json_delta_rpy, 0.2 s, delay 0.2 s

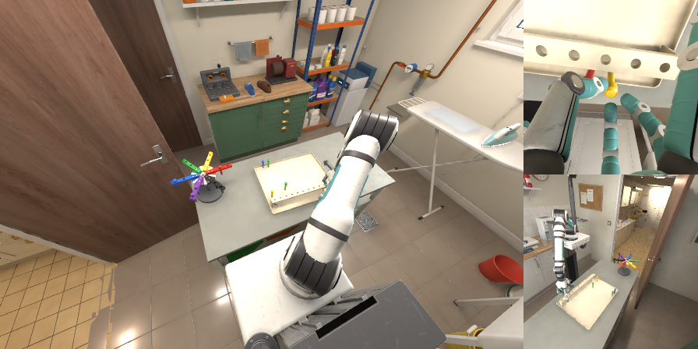R 394 -447 88, 0 0 -100, -77 -64 0, 24, tips 0 -19 147, 112 -36 130, 12 17 146, -12 16 147, -113 -37 129. Base. Camera 12 154 933, 58 -24 -78, -39 -92 0

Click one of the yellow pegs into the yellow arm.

{"arm": {"position": {"x": -0.7, "y": -0.1, "z": -0.8}, "grip": 0.01, "thumb": {"thumb_x": 0.0, "thumb_y": 4.5, "thumb_z": -2.9}, "middle": {"middle_x": -0.5, "middle_y": -1.8, "middle_z": -2.7}, "ring": {"ring_x": 2.5, "ring_y": -3.4, "ring_z": -1.8}}}
